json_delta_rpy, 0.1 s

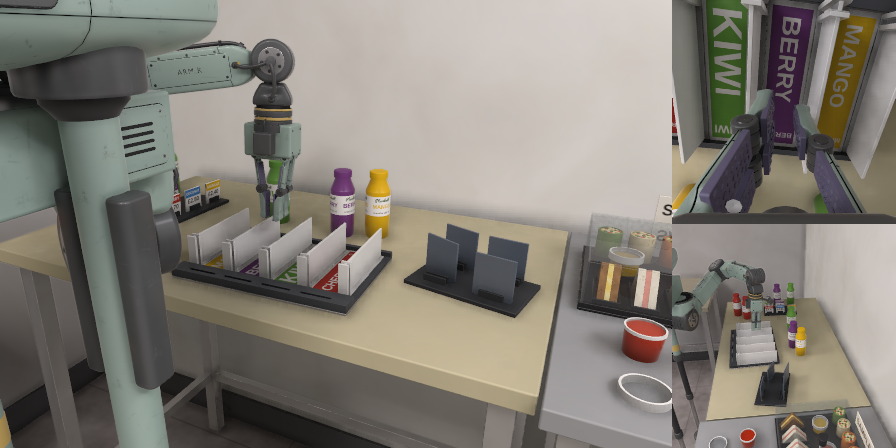R 558 2 952, -6 0 -100, -16 99 1, 16. Base. Camera -177 -479 1241, 84 41 -34, 44 -90 1

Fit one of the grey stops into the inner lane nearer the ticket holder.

{"arm": {"position": {"x": 5.4, "y": -25.3, "z": 3.5}, "rotation": {"roll": 0.3, "pitch": -0.7, "yaw": 4.7}}}
